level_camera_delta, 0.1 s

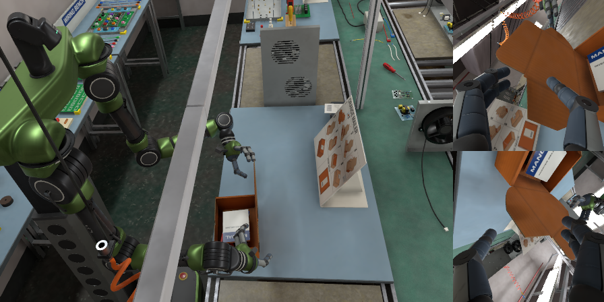R -25 1135 736, 30 52 80, -62 -53 58, 108, tips 0 -63 146, 12 61 147, -12 62 146. L -40 1106 1063, 49 -2 -87, -38 89 -23, 59, tips 0 39 146, 12 -38 147, -12 -37 146. Base. Camera 1342, -8 69 72, 99 11 0

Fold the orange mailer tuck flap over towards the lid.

R500500500500500500501t500500500i500500500m500500501 L525491480478501537501t500501500i500500500m500500500 B500500500
